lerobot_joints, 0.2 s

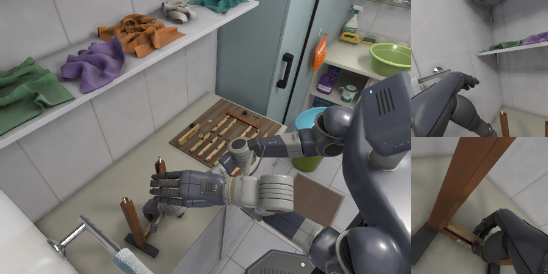R joints -7 69 -85 35 34 -61 78, 680 -8 838, 3 -1 -100, 94 -34 3, 10, tips 15 32 124, 24 57 126, 6 58 125, -10 43 56, -22 42 51. L joints -38 77 24 117 -33 -104 2, 511 125 1321, 62 -34 -71, -78 -34 -52, 96, tips 15 12 123, 21 -106 124, 4 -106 125, -13 -107 122, -28 -104 102. Torso joints 604. Base. Camera 379 486 1852, 13 -70 -70, -98 -18 0
{"right_j1.pos": -7.2, "right_j2.pos": 68.7, "right_j3.pos": -85.3, "right_j4.pos": 34.6, "right_j5.pos": 34.4, "right_j6.pos": -61.4, "right_j7.pos": 78.1, "right_grip.pos": 10, "right_thumb_x.pos": 14.6, "right_thumb_y.pos": 32.4, "right_thumb_z.pos": 124.0, "right_index_x.pos": 23.7, "right_index_y.pos": 57.0, "right_index_z.pos": 126.0, "right_middle_x.pos": 5.9, "right_middle_y.pos": 57.9, "right_middle_z.pos": 124.8, "right_ring_x.pos": -10.1, "right_ring_y.pos": 43.1, "right_ring_z.pos": 55.8, "right_little_x.pos": -21.8, "right_little_y.pos": 41.5, "right_little_z.pos": 51.3, "left_j1.pos": -38.2, "left_j2.pos": 77.0, "left_j3.pos": 24.1, "left_j4.pos": 117.2, "left_j5.pos": -33.0, "left_j6.pos": -103.8, "left_j7.pos": 2.0, "left_grip.pos": 100, "left_thumb_x.pos": 15.1, "left_thumb_y.pos": 12.0, "left_thumb_z.pos": 123.1, "left_index_x.pos": 21.1, "left_index_y.pos": -105.7, "left_index_z.pos": 124.2, "left_middle_x.pos": 4.0, "left_middle_y.pos": -106.2, "left_middle_z.pos": 125.3, "left_ring_x.pos": -12.5, "left_ring_y.pos": -106.9, "left_ring_z.pos": 121.5, "left_little_x.pos": -28.1, "left_little_y.pos": -104.4, "left_little_z.pos": 102.2, "t1.pos": 604.4, "forward.pos": 0.0, "left.pos": 0.0, "turn_left.pos": 0.0}

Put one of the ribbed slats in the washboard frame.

{"right_j1.pos": -7.1, "right_j2.pos": 68.8, "right_j3.pos": -85.3, "right_j4.pos": 34.8, "right_j5.pos": 34.4, "right_j6.pos": -61.6, "right_j7.pos": 78.2, "right_grip.pos": 10, "right_thumb_x.pos": 14.7, "right_thumb_y.pos": 31.4, "right_thumb_z.pos": 124.0, "right_index_x.pos": 23.7, "right_index_y.pos": 58.0, "right_index_z.pos": 126.0, "right_middle_x.pos": 6.1, "right_middle_y.pos": 59.1, "right_middle_z.pos": 125.2, "right_ring_x.pos": -10.2, "right_ring_y.pos": 43.4, "right_ring_z.pos": 55.5, "right_little_x.pos": -21.1, "right_little_y.pos": 40.7, "right_little_z.pos": 52.0, "left_j1.pos": -38.2, "left_j2.pos": 77.0, "left_j3.pos": 24.0, "left_j4.pos": 117.2, "left_j5.pos": -33.0, "left_j6.pos": -103.8, "left_j7.pos": 2.0, "left_grip.pos": 100, "left_thumb_x.pos": 15.1, "left_thumb_y.pos": 12.0, "left_thumb_z.pos": 123.1, "left_index_x.pos": 21.1, "left_index_y.pos": -105.7, "left_index_z.pos": 124.2, "left_middle_x.pos": 4.0, "left_middle_y.pos": -106.2, "left_middle_z.pos": 125.3, "left_ring_x.pos": -12.5, "left_ring_y.pos": -106.9, "left_ring_z.pos": 121.5, "left_little_x.pos": -28.1, "left_little_y.pos": -104.4, "left_little_z.pos": 102.2, "t1.pos": 604.3, "forward.pos": 0.0, "left.pos": -0.1, "turn_left.pos": 0.0}
